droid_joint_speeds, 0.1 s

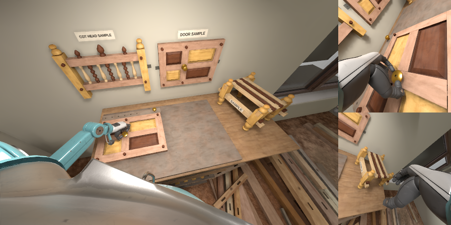R joints 120 87 -113 117 61 -56 45, 470 -426 417, 21 -2 -98, 97 -10 21, 58, tips 15 11 125, 21 84 126, 5 84 126. L joints -20 36 9 99 46 -45 -15, 340 413 56, 0 0 -100, -99 16 0, 20, tips 17 -22 108, 18 -69 109, 6 -45 62. Torso joints 510. Base. Head 19 50. Camera 93 25 703, 61 21 -77, 33 -95 0

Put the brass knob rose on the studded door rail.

[0.00, 0.00, 0.00, 0.01, 0.00, 0.00, 0.00, 0.39, 0.000, 0.000, 0.000, 0.000, 0.000, 0.000, 0.000, 0.000, 0.000, -0.02, 0.00, 0.00, 0.00, 0.00, 0.02, -0.01, 0.95, 0.000, 0.000, 0.000, 0.000, 0.000, 0.000, 0.000, 0.000, 0.000, 0.000, 0.000, 0.000, 0.00, 0.00, 0.00]
